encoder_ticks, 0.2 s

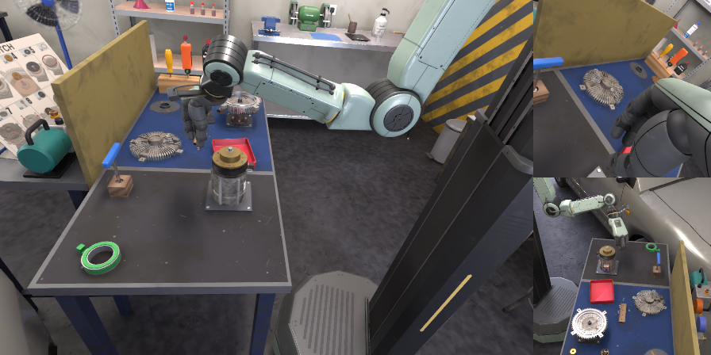R joints -18 7 101 -35 -89 60, 590 51 199, 3 -3 -100, 69 -73 4, 20, tips 19 37 149, 30 75 150, 8 76 150, -14 48 80. Torso joints 837. Base. Camera 291 645 582, 14 -78 -61, -96 -25 9
1841,2131,3194,1651,1038,2726,20,19,37,149,30,75,150,8,76,150,-14,48,80,837,0,0,2048

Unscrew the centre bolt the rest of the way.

1824,2117,3218,1620,962,2805,20,19,36,149,30,75,150,8,76,150,-14,48,79,837,0,0,2048
